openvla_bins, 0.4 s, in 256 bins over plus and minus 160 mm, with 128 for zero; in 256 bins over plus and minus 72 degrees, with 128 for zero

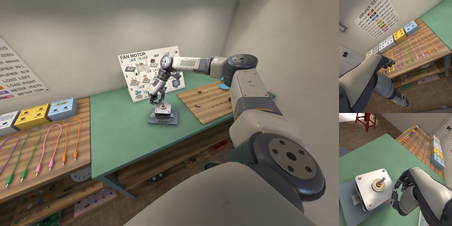R -69 -57 666, 7 74 67, -84 40 -36, 4, tips 17 33 106, 18 60 108, 7 44 68, -9 40 60, -21 40 54. L -518 190 130, 0 69 73, 59 59 -55, 96, tips 15 12 123, 21 -106 124, 4 -106 125, -13 -107 122, -28 -104 102. Base. Camera 529, 0 -69 -73

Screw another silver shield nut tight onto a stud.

129 131 128 122 62 69 11 128 128 128 128 128 128 128 127 131 128 128 130 128 127 131 128 128 128 128 128 128 255 128 128 128 128 128 128 128 128 128 128 128 128 128 128 128 128 128 128
